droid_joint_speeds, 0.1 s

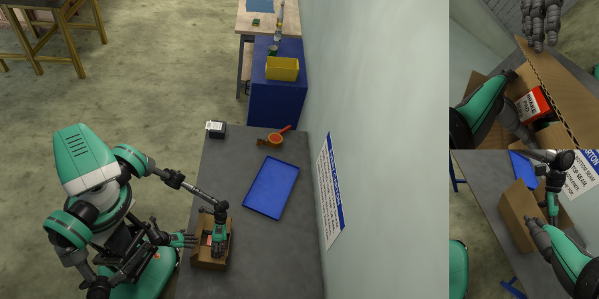R joints 37 21 -51 120 37 -90 16, 368 34 952, -7 -8 -99, 64 76 -11, 29, tips 55 104 74, 27 143 97, 4 153 102, -16 143 99, -39 121 88. L joints 34 25 -20 81 64 -81 -56, 528 164 880, 2 -2 -100, -32 95 -2, 96, tips 14 37 105, 21 -130 107, 3 -130 108, -13 -131 104, -31 -125 83. Torso joints 313. Base. Camera 825 -468 2457, -26 60 -76, 90 43 3

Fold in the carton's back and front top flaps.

[0.01, -0.07, -0.05, -0.32, -0.04, 0.23, -0.14, 0.69, 0.000, 0.000, 0.000, 0.000, 0.000, 0.000, 0.000, 0.000, 0.000, -0.002, 0.007, -0.014, 0.000, 0.000, 0.000, 0.00, 0.00, 0.00, 0.01, 0.00, 0.00, 0.01, 0.00, 0.000, 0.000, 0.000, 0.000, 0.000, 0.000, -0.006, -0.002, -0.010, 0.000, 0.000, 0.000, 0.000, 0.000, 0.000, 0.000, 0.000, 0.000, 0.00]
